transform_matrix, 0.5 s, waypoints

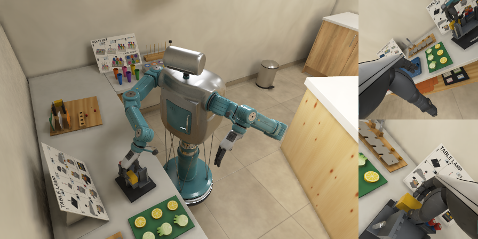R 603 91 169, 1 1 -100, 98 -18 0, 32, tips 14 22 125, 24 69 126, 7 70 125. L 309 420 302, 0 0 -100, -100 0 0, 96, tips 15 12 123, 21 -106 124, 4 -106 125. Base. Camera 992 698 1129, -59 -47 -66, -65 76 3
right matrix: 0.182 0.983 0.006 0.603 0.983 -0.182 0.005 0.091 0.006 0.005 -1.000 0.169; gripper: 0.032; thumb: 0.014 0.022 0.125; index: 0.024 0.069 0.126; middle: 0.007 0.070 0.125
left matrix: 0.000 -1.000 0.000 0.309 -1.000 0.000 0.000 0.420 0.000 0.000 -1.000 0.302; gripper: 0.096; thumb: 0.015 0.012 0.123; index: 0.021 -0.106 0.124; middle: 0.004 -0.106 0.125
base: 0.000 0.000 0.000

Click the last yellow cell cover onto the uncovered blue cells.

right matrix: 0.183 0.983 0.005 0.603 0.983 -0.183 0.005 0.091 0.006 0.004 -1.000 0.220; gripper: 0.056; thumb: 0.015 0.011 0.124; index: 0.024 0.082 0.126; middle: 0.007 0.082 0.125
